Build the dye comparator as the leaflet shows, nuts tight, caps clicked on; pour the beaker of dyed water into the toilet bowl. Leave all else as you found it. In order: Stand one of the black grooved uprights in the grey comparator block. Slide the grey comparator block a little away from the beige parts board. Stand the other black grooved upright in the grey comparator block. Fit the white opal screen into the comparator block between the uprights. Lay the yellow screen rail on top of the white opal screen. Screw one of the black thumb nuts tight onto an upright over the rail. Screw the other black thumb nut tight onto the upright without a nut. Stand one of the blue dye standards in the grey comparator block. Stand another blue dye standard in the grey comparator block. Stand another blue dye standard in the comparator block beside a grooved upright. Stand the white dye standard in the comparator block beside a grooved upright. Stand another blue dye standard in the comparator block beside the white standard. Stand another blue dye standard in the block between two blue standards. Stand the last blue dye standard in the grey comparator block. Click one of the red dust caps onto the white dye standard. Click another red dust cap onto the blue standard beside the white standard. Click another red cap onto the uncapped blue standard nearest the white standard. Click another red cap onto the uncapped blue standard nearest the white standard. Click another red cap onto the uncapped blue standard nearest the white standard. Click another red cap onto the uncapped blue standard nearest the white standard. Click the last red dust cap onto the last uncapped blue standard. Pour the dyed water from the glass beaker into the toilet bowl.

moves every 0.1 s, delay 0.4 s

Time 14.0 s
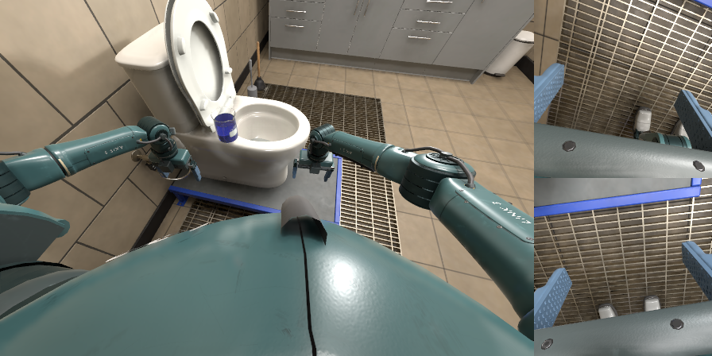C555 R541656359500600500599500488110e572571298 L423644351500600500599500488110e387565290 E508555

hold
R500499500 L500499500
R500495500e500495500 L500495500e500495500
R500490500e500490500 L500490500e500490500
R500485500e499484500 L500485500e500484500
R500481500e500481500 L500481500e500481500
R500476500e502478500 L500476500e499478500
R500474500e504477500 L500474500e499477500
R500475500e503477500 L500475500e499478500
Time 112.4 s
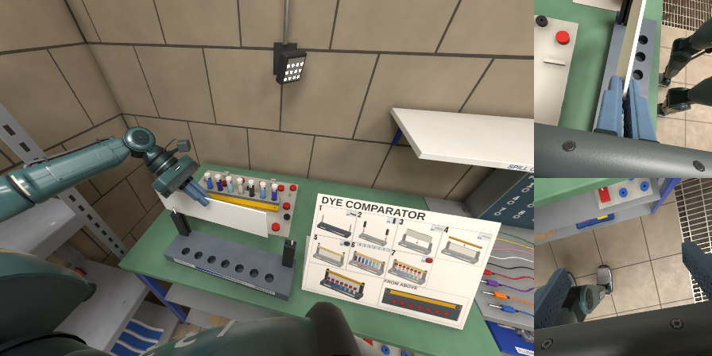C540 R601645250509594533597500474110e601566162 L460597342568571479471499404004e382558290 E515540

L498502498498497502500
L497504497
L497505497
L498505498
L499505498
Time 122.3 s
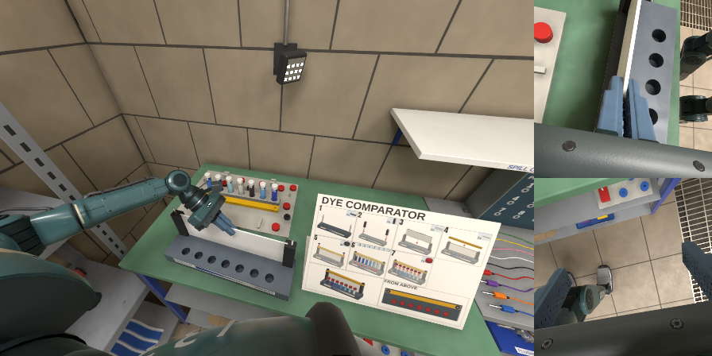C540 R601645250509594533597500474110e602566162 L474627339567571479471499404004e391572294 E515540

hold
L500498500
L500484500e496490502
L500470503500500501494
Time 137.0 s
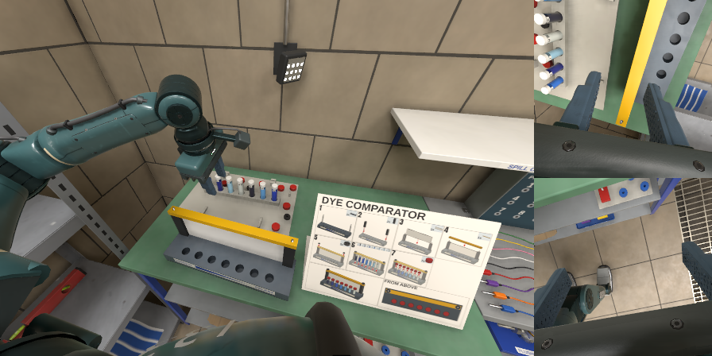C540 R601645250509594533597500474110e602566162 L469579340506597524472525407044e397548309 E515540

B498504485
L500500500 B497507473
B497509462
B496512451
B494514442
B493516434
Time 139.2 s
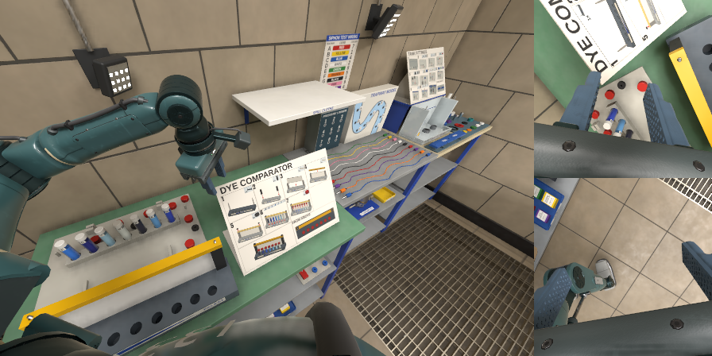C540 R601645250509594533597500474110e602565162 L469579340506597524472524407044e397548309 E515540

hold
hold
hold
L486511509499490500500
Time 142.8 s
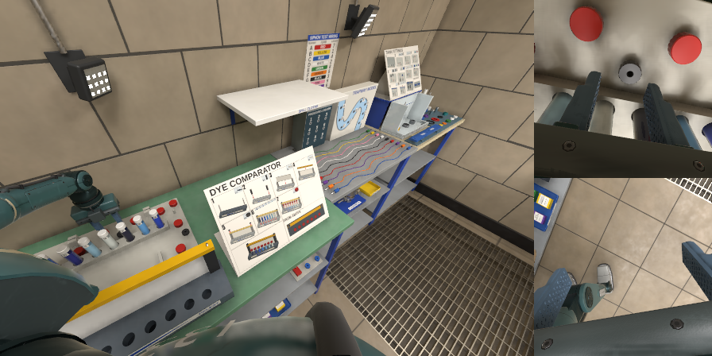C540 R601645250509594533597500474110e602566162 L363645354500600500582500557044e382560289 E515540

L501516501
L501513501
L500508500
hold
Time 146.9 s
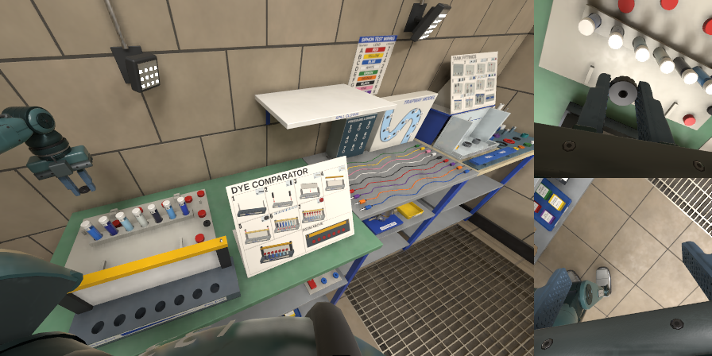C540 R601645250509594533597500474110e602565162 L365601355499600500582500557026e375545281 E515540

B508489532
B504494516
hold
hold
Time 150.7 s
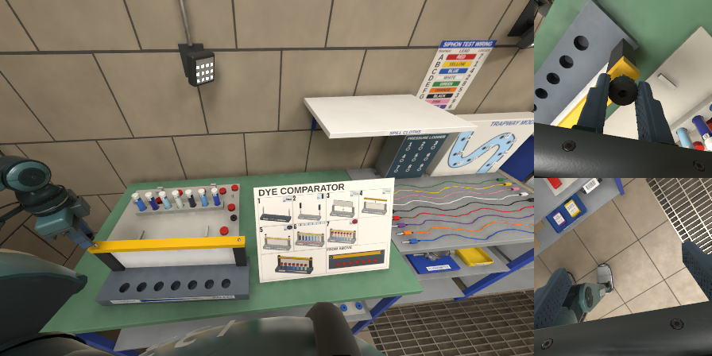C540 R601645250509594533597500474110e602565162 L385612321500600500446500584026e369529253 E515540

L500505500
L500503500
hold
hold
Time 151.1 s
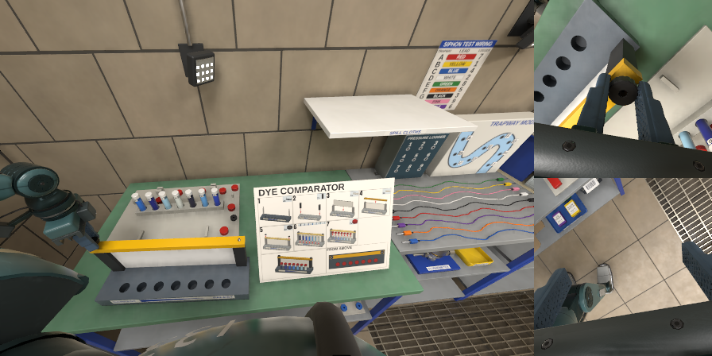C540 R601645250509594533597500474110e602565162 L386616322500600500446500584026e369530255 E515540

L500502500500523500500
L500502500500546500500
L500502500500558499500
L500502500499559499500
L500502500500559499500
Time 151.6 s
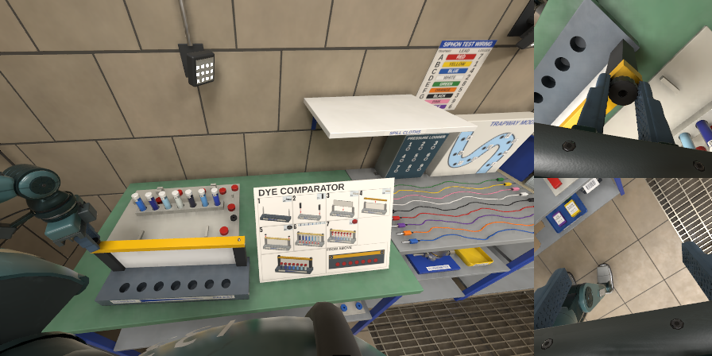C540 R601645250509594533597500474110e602565162 L386616322500600500446500584026e369530256 E515540

L500502500500559499500e500503501
L500502500499558500500
L500502500500559499500
L500502500500559499500
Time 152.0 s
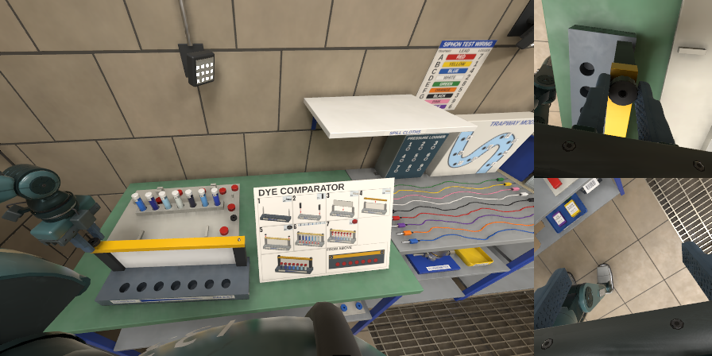C540 R601645250509594533597500474110e602565162 L386616322500600500505500600026e369530256 E515540

L500502500500559500500
L500502501500559499500e500502501
L500502501499558499500
L500502501500558499500
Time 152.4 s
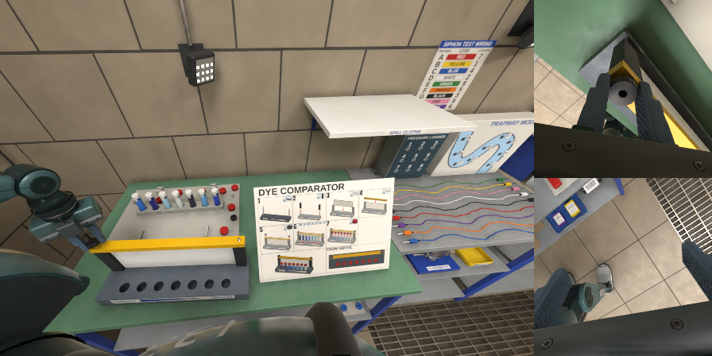C540 R601645250509594533597500474110e602565162 L386616322500600500583500555026e369530256 E515540

L500502501500559499500
L500502501500559499500e499503498
L500502501500559499500
L500502501500559499500
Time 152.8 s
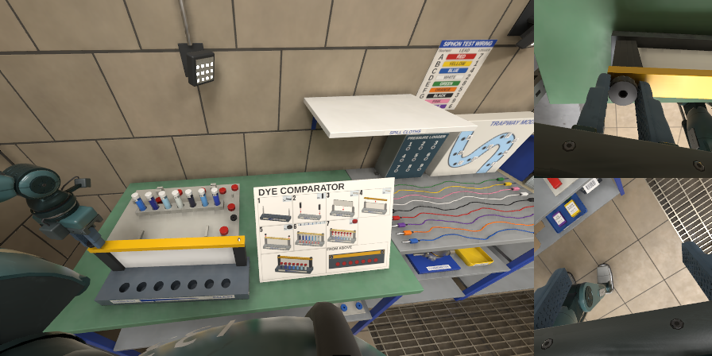C540 R601645250509594533597500474110e602565162 L385616322500600500597500476026e369530256 E515540

L500502501500559499500
L500502501500559499500
L500502501499559499500
L500502501499559499500
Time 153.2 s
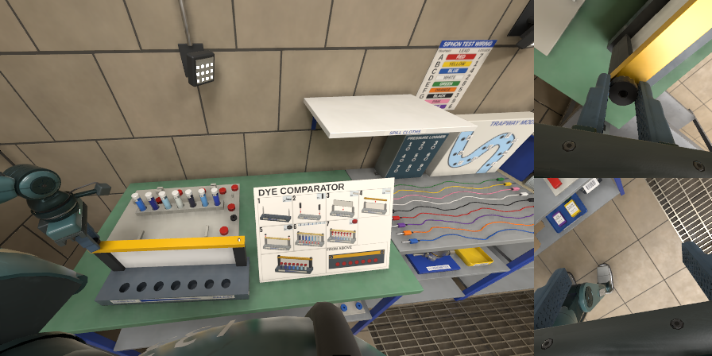C540 R601645250509594533597500474110e602565162 L385616322500600500548501412026e369531256 E515540

L500502500500559499500
L500502500500559499500e500502500
L500502500500555499500
L500502500500535500500
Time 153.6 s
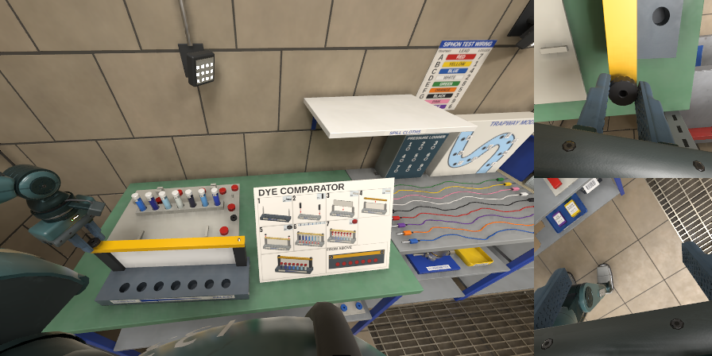C540 R601645250509594533597500474110e602565162 L385616322500600500468500405026e369530256 E515540

L500502500500514500500
hold
hold
L500502500500501500510
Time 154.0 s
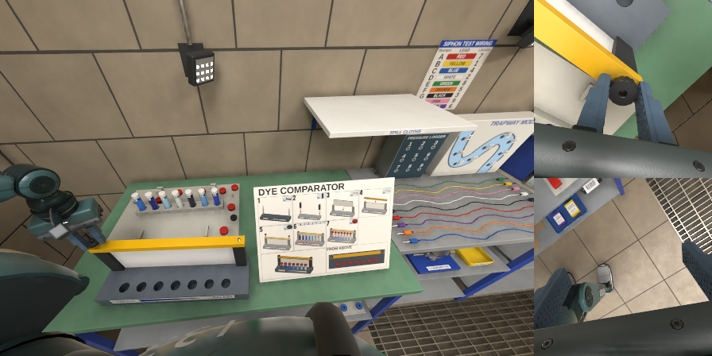C540 R601645250509594533597500474110e602565162 L385616322500600500409500458026e369530256 E515540

L500502500500501500509
hold
hold
L500500500500496500500
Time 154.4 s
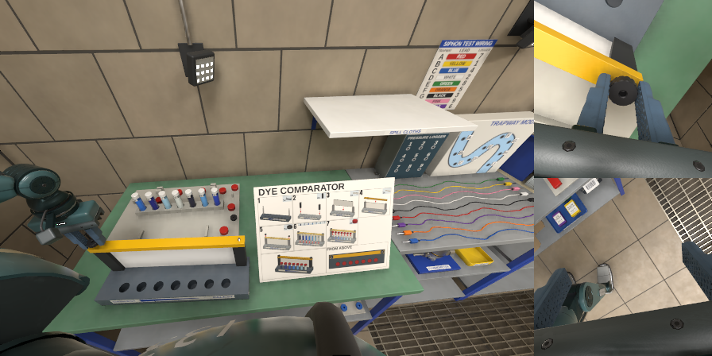C540 R601645250509594533597500474110e602565162 L385616322500600500405500470026e369530256 E515540

L500500500500475500500
L500499501500452500500
L500499500500440500500e499503498
L500499500500438501500
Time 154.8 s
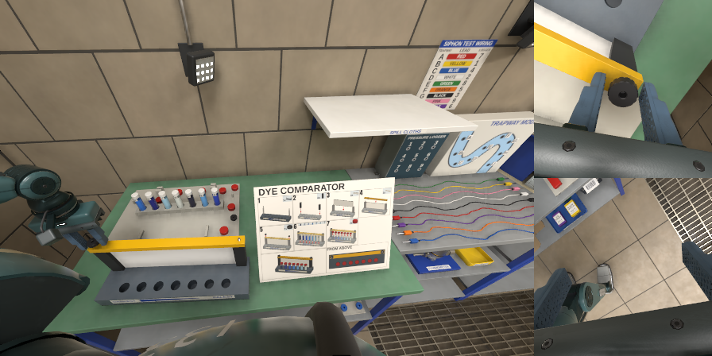C540 R601645250509594533597500474110e602565162 L386617322500600500404500471035e369530256 E515540

L500500501500438501500
L500500500500438501500
L500499500500438501500
L500499500500437501500
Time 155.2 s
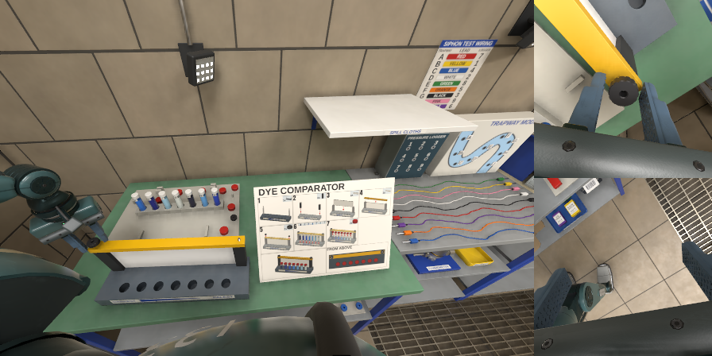C540 R601645250509594533597500474110e602565162 L385617322500600500435500424035e369530256 E515540

L500500499500437500500
L500500500500438500500
L500499500500438501500e500502500
L500499500500438501500
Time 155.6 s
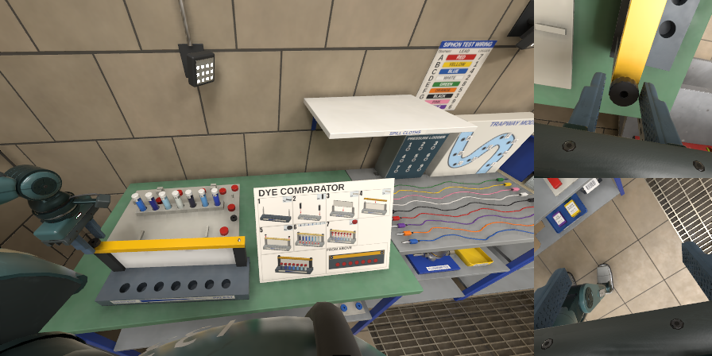C540 R601645250509594533597500474110e602566162 L386617322500600500517500402035e369531256 E515540

L500500500500438500500
L500500500500437500500
L500500500500437501500
L501499500500437501500
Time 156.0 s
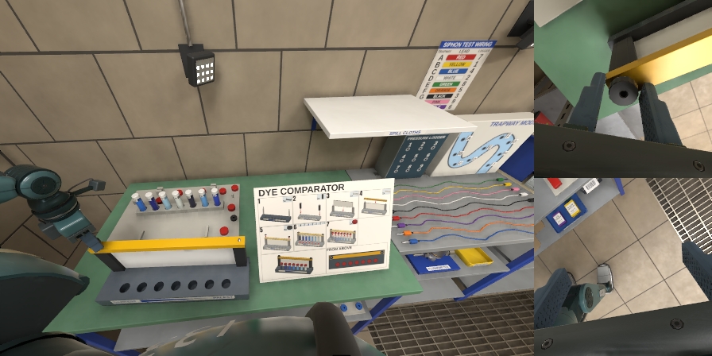C540 R601645250509594533597500474110e602566162 L385617322500600500588500452035e369530256 E515540

L500499500500438501500e500501500
L500499500500438500500
L500500500500438500500
L500500500500438501500e500501500
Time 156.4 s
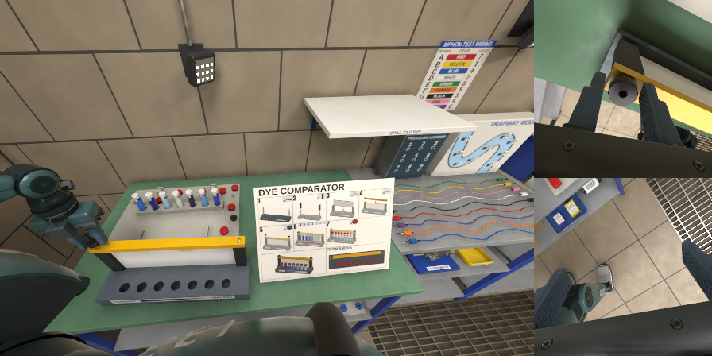C540 R601645250509594533597500474110e602565162 L386616322500600500592500538035e369530256 E515540

L500500500500438501500
L500500500500442501465
L500500500500462500500
L500499500500485500500
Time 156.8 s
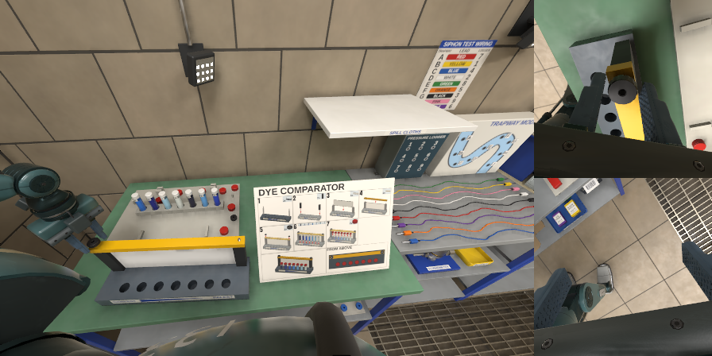C540 R601645250509594533597500474110e602565162 L386616322500600500528500596035e369530256 E515540

hold
L500499500500504500500
L500500501501525500500
L500500501500547499500
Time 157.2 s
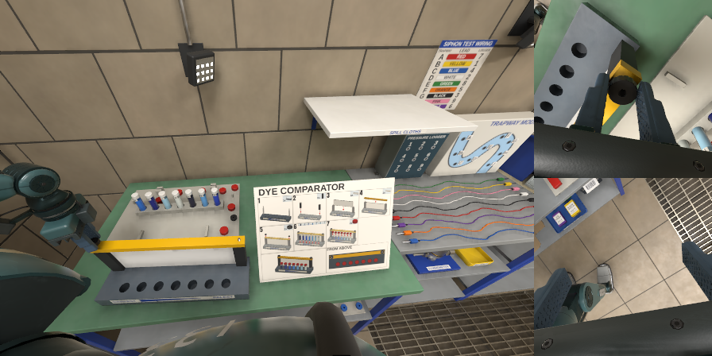C540 R601645250509594533597500474110e602565162 L386616322500600500455500589026e369529256 E515540

L500500500500559499500e499504498
L500500500500562499500
L500500500500563499500
L500500500500563499500
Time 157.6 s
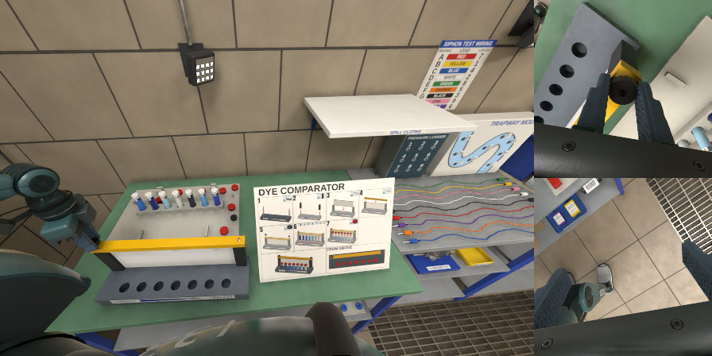C540 R601645250509594533597500474110e602565162 L386616322500600500465500594026e369529256 E515540

L500500500500562499500
L500500500500562499500
L500500500500563499500
L500500500500563499500
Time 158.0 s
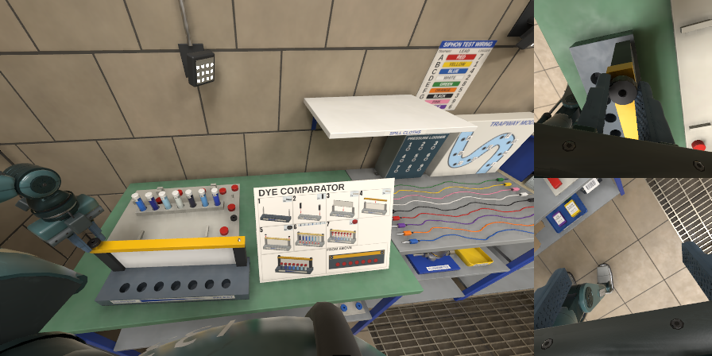C540 R601645250509594533597500474110e602566162 L386616322500600500549500587026e369531256 E515540

L500500500500563499500e500501499
L500500500500562499500
L500500500499562499500
L500500500499563499500
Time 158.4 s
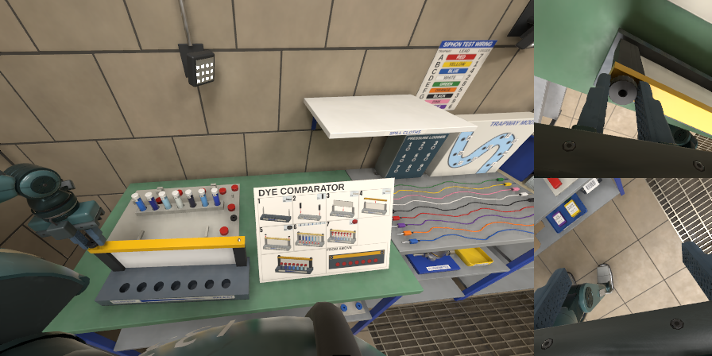C540 R601645250509594533597500474110e602565162 L386616322499600500599501517025e369530256 E515540

L500500500499563499500e499504498
L500500500499562499500
L500500500499562499500
L500500500499562499500
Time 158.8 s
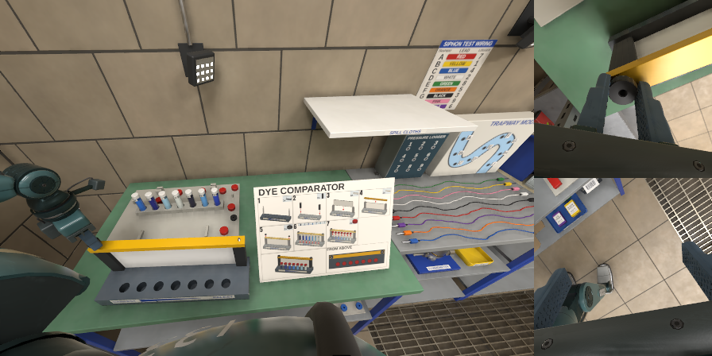C540 R601645250509594533597500474110e602565162 L386616322499600500575501434025e369530256 E515540

L500500500499562499500
L500500500500563499500
L500500501500563499500
L500500501500559499500
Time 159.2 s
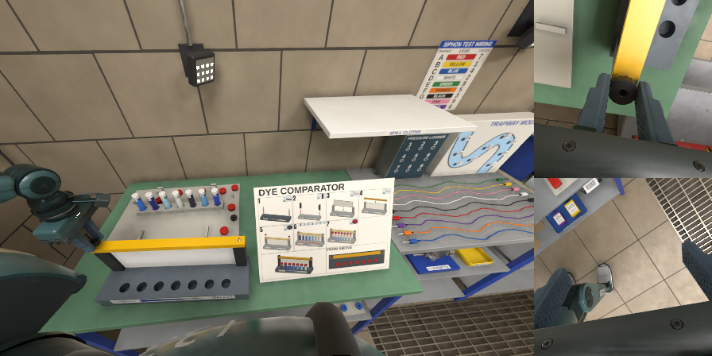C540 R601645250509594533597500474110e602565162 L386616322499600501507501400025e369531255 E515540

L500500501500538499500
hold
hold
hold
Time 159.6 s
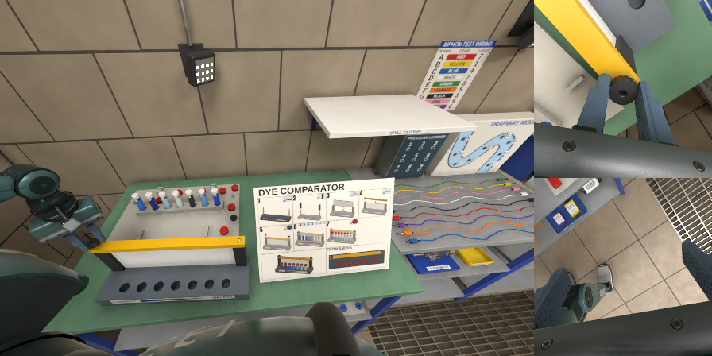C540 R601645250509594533597500474110e602565162 L386616322500600500420500441025e369530256 E515540

L500500501500500500510
hold
hold
hold
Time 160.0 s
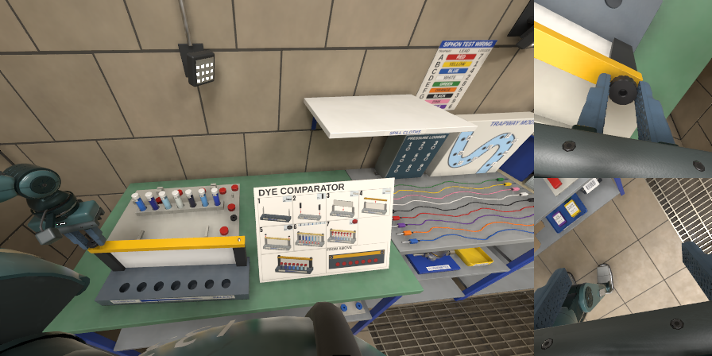C540 R601645250509594533597500474110e602565162 L386616322500600500404500470025e369530256 E515540

L500500499500486500500
L500500500500463500500e499504497
L500500500500445500500
L500500500500439501500
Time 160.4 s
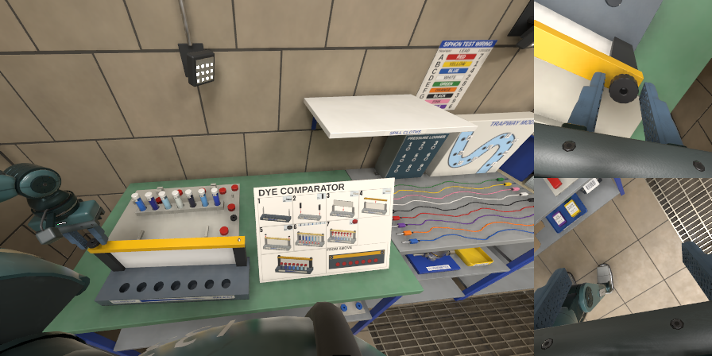C540 R601645250509594533597500474110e602565162 L386616322500600500404500471035e369530256 E515540

L500500499500437501500
L500500500500437501500
L500500500500437501500
L500500500500438501500
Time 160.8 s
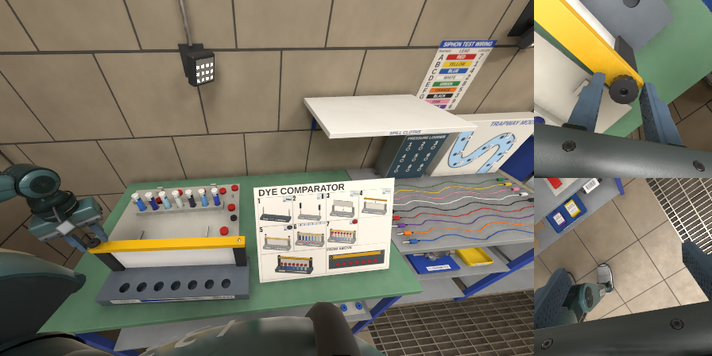C540 R601645250509594533597500474110e602565162 L386616322500600500426500432035e369531255 E515540

L500500500500438501500
L500500500500437500500e500501500
L500500500500437500500
L500500500500438501500
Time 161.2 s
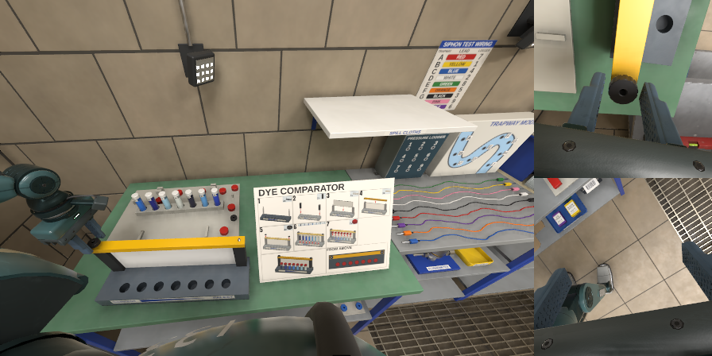C540 R601645250509594533597500474110e602565162 L385616322500600500507500400035e369530256 E515540

L500500500500438501500
L501500500500438501500e500501500
L500500500500438500500
L500500500500438500500
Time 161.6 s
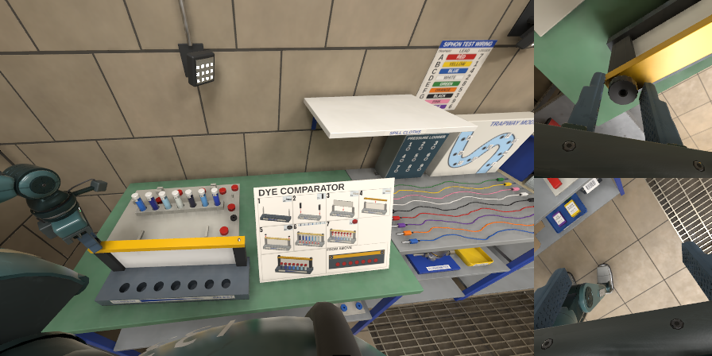C540 R601645250509594533597500474110e602565162 L386616322500600500582500443035e369530256 E515540

L500500500500438501500
L500500501500438501500e499502498
L500500500500438501500
L500500500500437500500
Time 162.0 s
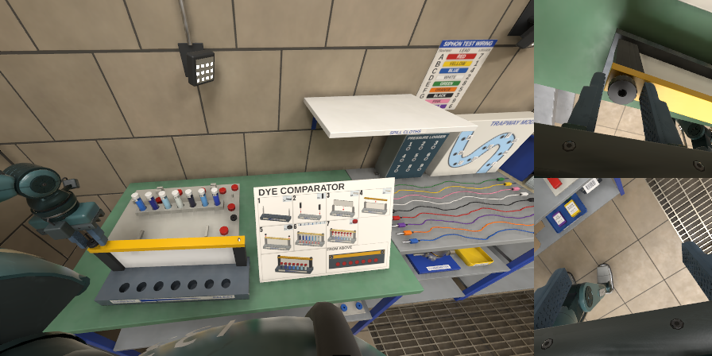C540 R601645250509594533597500474110e602565162 L386616322500600500596500528035e369530256 E515540

L500500500500437500500
L500499500500438501500
L500500500500452501464
L500500500500475500500
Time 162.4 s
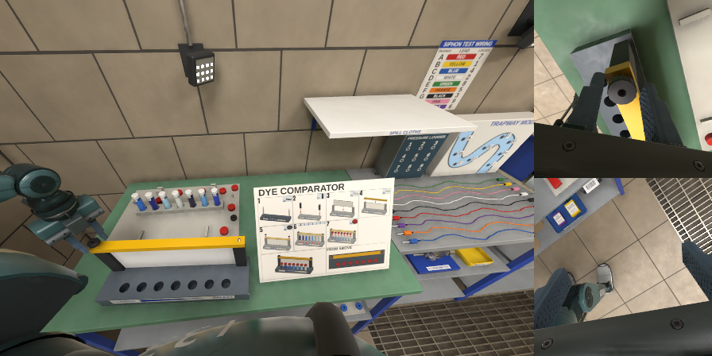C540 R601645250509594533597500474110e602565162 L386616322500600500539500592035e369530256 E515540

L500500500500492500500
hold
hold
hold
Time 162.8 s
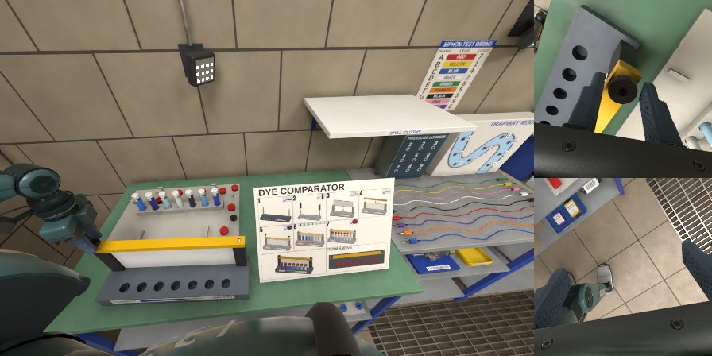C540 R601645250509594533597500474110e602565162 L386616322500600500459500591031e369530256 E515540

L500500500500514500500
L500500500500537500500
L500500500500555499500e500502500
L500500500500561499500
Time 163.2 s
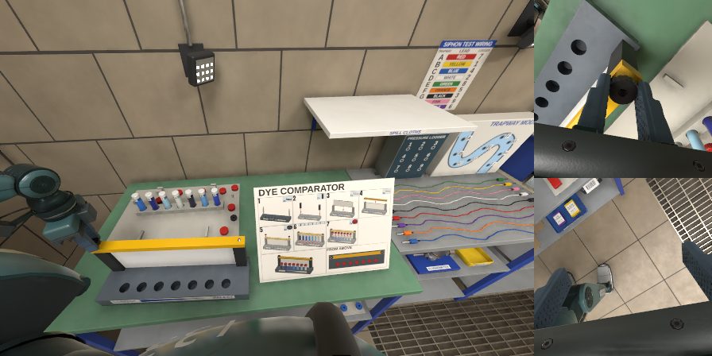C540 R601645250509594533597500474110e602565162 L386616322500600500452500588025e369530256 E515540

L500500500500562499500
L500500500500563499500
L500500500500563499500e499504498
L500500500500562499500
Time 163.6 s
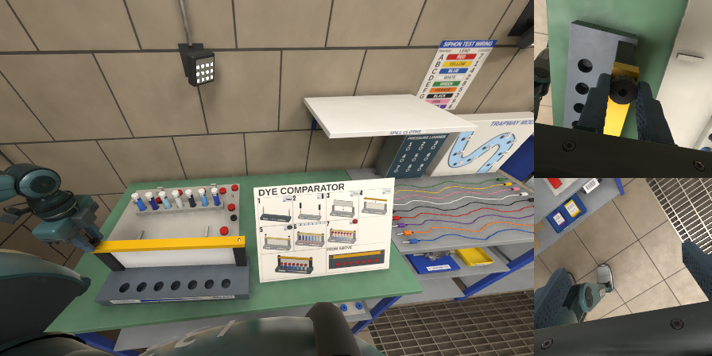C540 R601645250509594533597500474110e602565162 L386616322500600500506500600025e369529256 E515540

L500500500500562499500
L500500500500563499500
L500500500500563499500
L500500500500562499500
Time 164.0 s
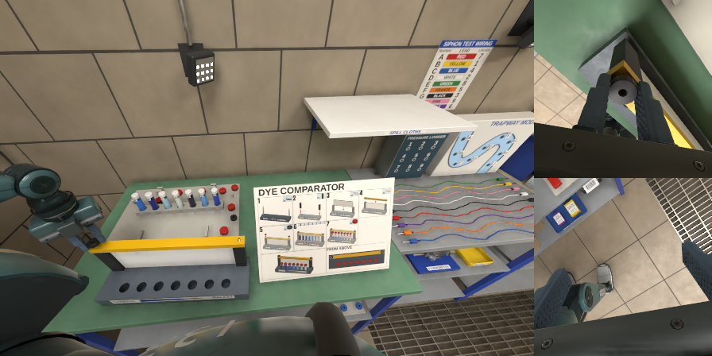C540 R601645250509594533597500474110e602565162 L386616322500600500582500558025e369530256 E515540

L500500500499562499500
L500500500499562499500
L500500500499563499500e500502500
L500500500500562499500
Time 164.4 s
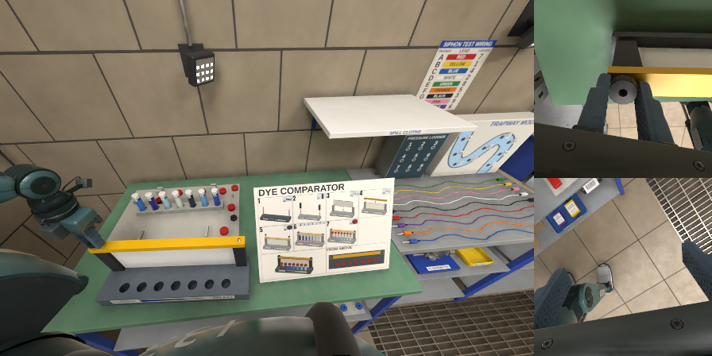C540 R601645250509594533597500474110e602565162 L386616322499600500596501473025e369530256 E515540

L500500500499562498500
L500500500499563499500
L500500500500563499500
L500500500500563499500e499504498
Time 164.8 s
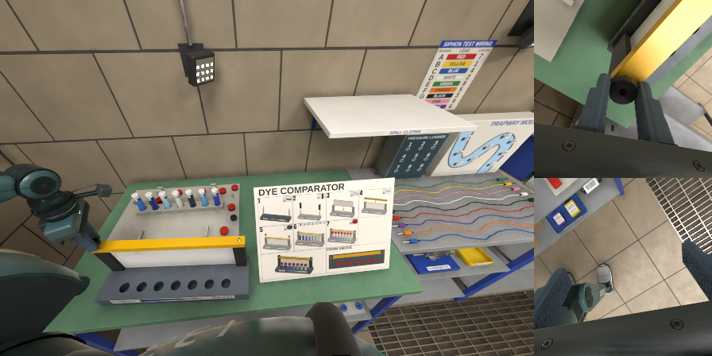C540 R601645250509594533597500474110e602565162 L386616322499600500539501408025e369530256 E515540

L500500500500562499500
L500500500500562499500
L500500500500549499500
L500500500500525500500
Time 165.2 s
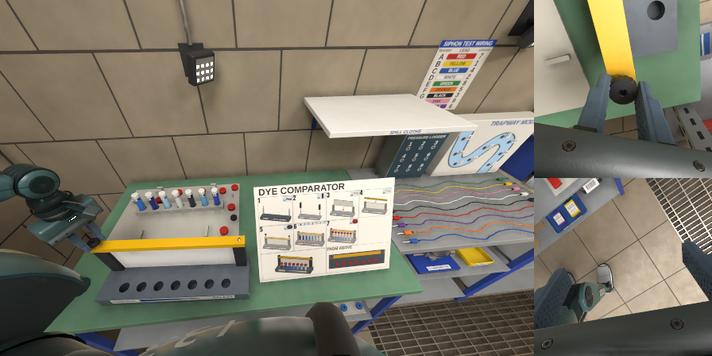C540 R601645250509594533597500474110e602565162 L386616322500600500463500407025e369529256 E515540

L500500500500508500500
hold
hold
L500500500500499500510
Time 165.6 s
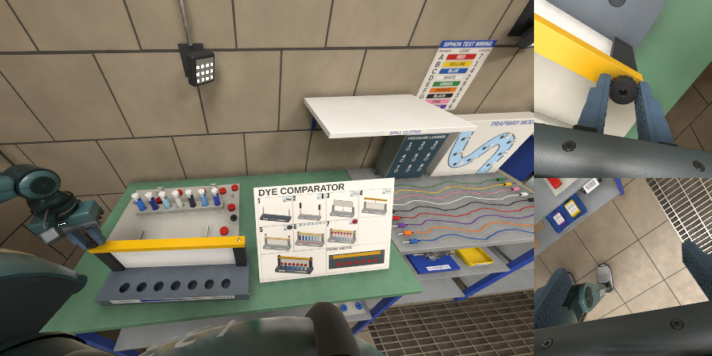C540 R601645250509594533597500474110e602565162 L386616322500600500405500468025e369531255 E515540

hold
hold
hold
L500500500500487500500
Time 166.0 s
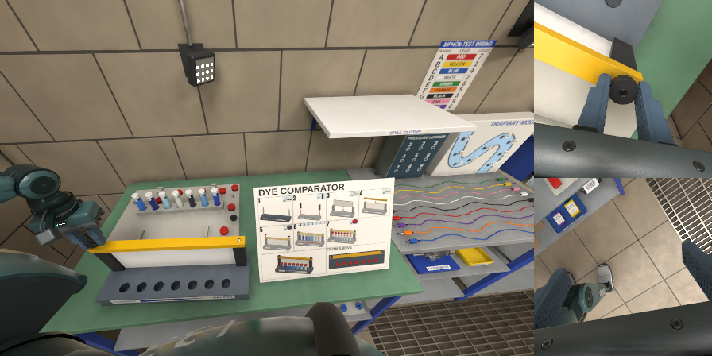C540 R601645250509594533597500474110e602565162 L386616322500600500404500471025e369531256 E515540

L500500500500463500500
L500500500500445500500
L500500500500439501500
L500500501500438501500
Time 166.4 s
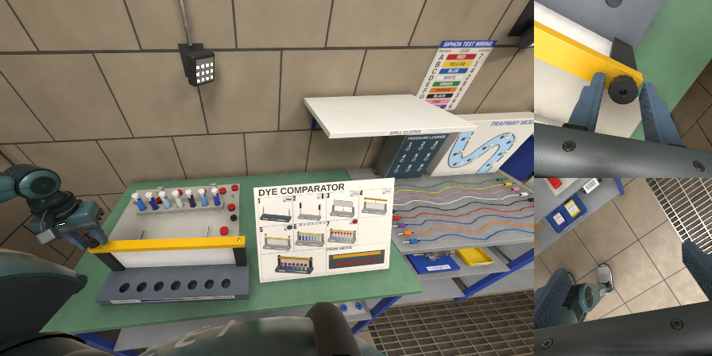C540 R601645250509594533597500474110e602565162 L386616322500600500405500470035e369531255 E515540

L500500501500437501500e500502501
L500500500500437500500
L500500499500438500500
L500500500500438501500
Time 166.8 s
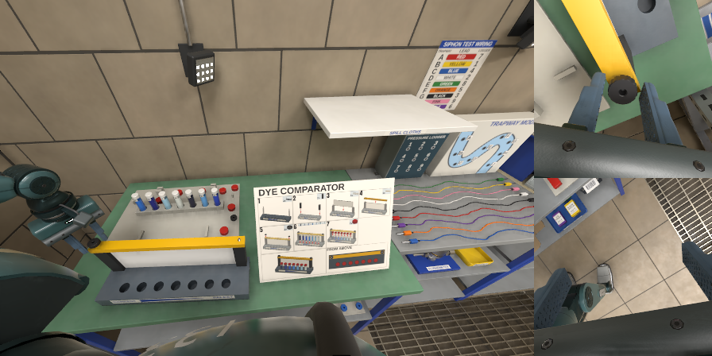C540 R601645250509594533597500474110e602565162 L386616322500600500453500412035e369530256 E515540

L500500500500438501500
L501500500500438501500e499504498
L500500500500437500500
L500500500500438500500
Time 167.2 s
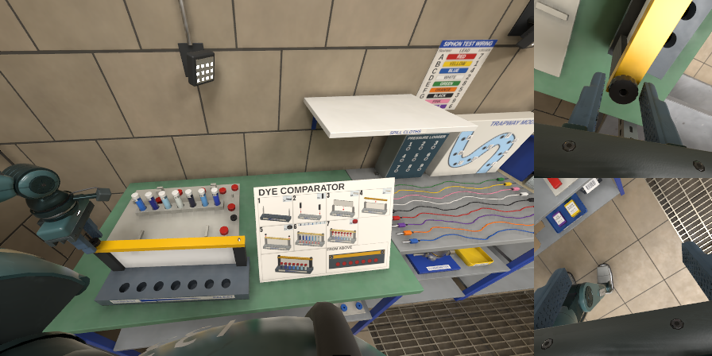C540 R601645250509594533597500474110e602565162 L385616322500600500539500408035e369530256 E515540

L500500500500437501500
L500500500500438501500
L500500500500438500500
L500500500500438500500
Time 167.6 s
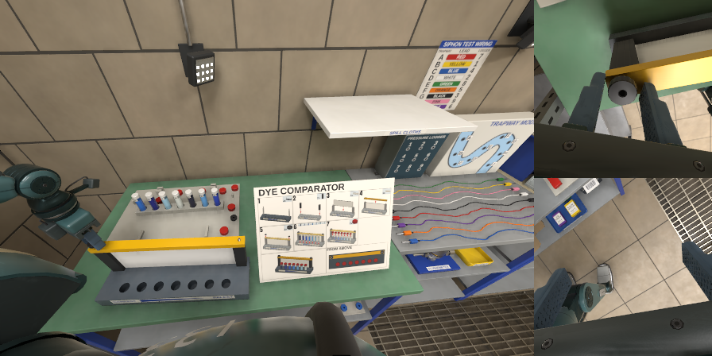C540 R601645250509594533597500474110e602565162 L386616322500600500596500473035e369531256 E515540

L500500500500437501500
L500500500500438501500
L500500500500438500500e500501500
L500500500500438500500
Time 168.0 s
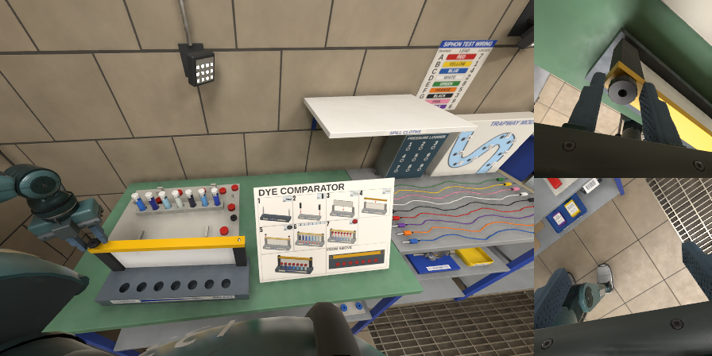C540 R601645250509594533597500474110e602565162 L386616322500600500582500558035e369530256 E515540

L500500500500437501500
L500500500500450501465
L501500500500475500500
L500500500500493500500
